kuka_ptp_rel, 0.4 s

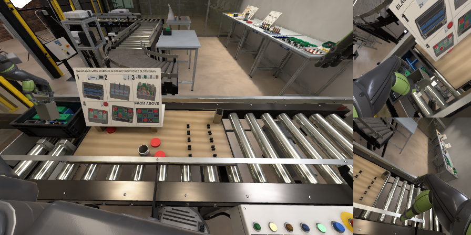R joints 140 64 -92 107 -82 97 -136, 405 -293 435, 0 0 -100, 100 0 0, 96, tips 15 -12 123, 21 106 124, 4 106 125, -13 107 122, -28 104 102. L joints 94 72 -68 42 78 -97 -30, 400 667 223, -41 -2 -91, -91 -2 41, 20, tips 16 -23 124, 15 -72 125, 6 -45 63, -11 -43 56, -22 -42 51. Torso joints 461. Base. Head 10 47. Camera 102 16 557, 67 12 -73, 17 -98 0

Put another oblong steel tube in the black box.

L: PTP_REL {A1 -9.63, A2 5.48, A3 3.42, A4 7.42, A5 8.68, A6 18.39, A7 5.67}
L: GRIP(5.3)
